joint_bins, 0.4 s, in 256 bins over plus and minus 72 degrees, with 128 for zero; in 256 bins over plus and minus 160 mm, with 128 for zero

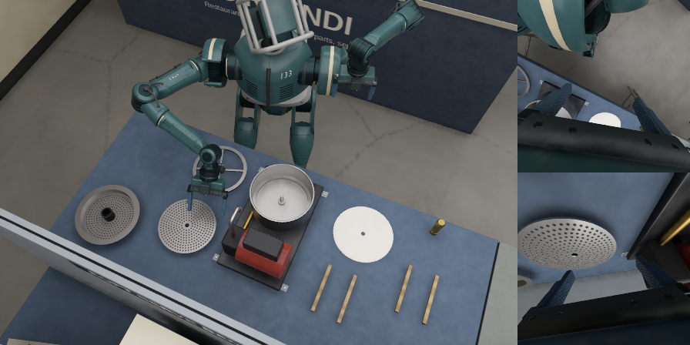R joints 109 38 -116 106 -123 63 -95, 584 -172 88, 67 -6 -74, 9 100 0, 110. L joints 32 133 14 127 -29 101 -145, 197 292 308, 0 0 -100, 0 100 0, 110. Torso joints 335. Base. Camera 1179 152 1509, -47 -10 -88, -13 99 -4

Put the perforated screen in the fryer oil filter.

125 129 126 126 120 125 131 255 128 128 128 128 128 128 128 255 128 128 128 128
